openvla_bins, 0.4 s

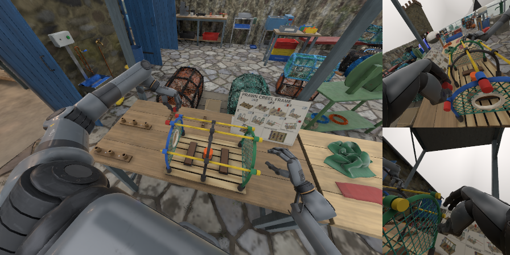R 362 139 584, -51 -30 81, 6 -95 -32, 47, tips 16 15 123, 26 79 125, 6 79 125, -15 79 121. L -90 -102 694, 25 80 55, -97 20 14, 12, tips 15 -32 122, 25 -60 125, 6 -60 125, -13 -53 121. Base. Camera 739, 0 -67 -74

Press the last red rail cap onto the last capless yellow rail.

117 188 101 127 140 142 127 128 128 128 128 128 128 128 128 128 128 128 128 99 137 124 91 135 85 0 128 128 128 128 128 128 128 128 128 128 128 128 128 128 128
